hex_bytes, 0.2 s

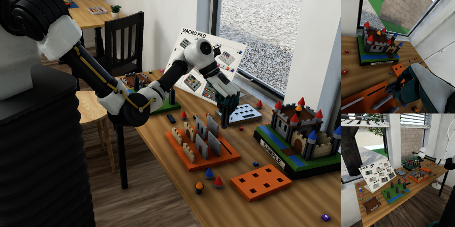R 191 548 973, 0 100 1, 85 0 -52, 7, tips 15 31 124, 16 61 125, 6 45 63, -10 42 56, -22 41 51. Base. Camera 728, 0 50 87, 100 0 0

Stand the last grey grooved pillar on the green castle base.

8117FC806800800800FFF80080080080080080080080080080080080080080080089581B8FB
